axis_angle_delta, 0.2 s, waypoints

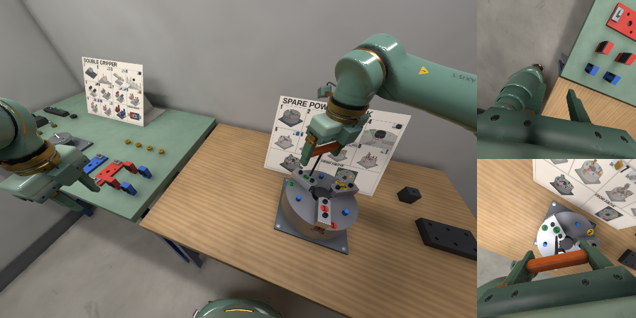R 450 -211 243, 2 -1 -100, 36 -93 2, 89. L 348 376 196, -1 0 -100, 99 -17 -1, 42. Base. Camera 153 1 539, 69 1 -72, 1 -100 0

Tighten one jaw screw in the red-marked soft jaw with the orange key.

right position: -1.6 -0.7 -0.1; rotation: 0.02 0.00 1.00 28.5; gripper: 7.8
left position: 0.0 0.0 0.0; rotation: -0.81 -0.53 0.26 0.6
base: 0.0 0.0 0.0
